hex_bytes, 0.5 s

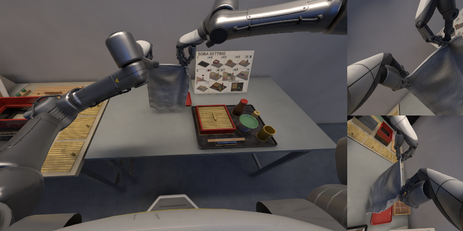R 55 278 554, 3 97 23, -92 -6 40, 0, tips 18 44 133, 25 60 135, 6 55 133, -11 54 131. L -117 280 541, -7 89 44, -17 43 -89, 0, tips 17 -42 135, 26 -56 136, 7 -57 136, -11 -51 131. Base. Head -3 50. Camera 1451, 0 77 64, 100 0 0

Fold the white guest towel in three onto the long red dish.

6598CC8597EF7E6800FFF8008008008008008008008008008008008007BE65D8E279E8347CFFFF800800800800800800800800800800800800800800800800800
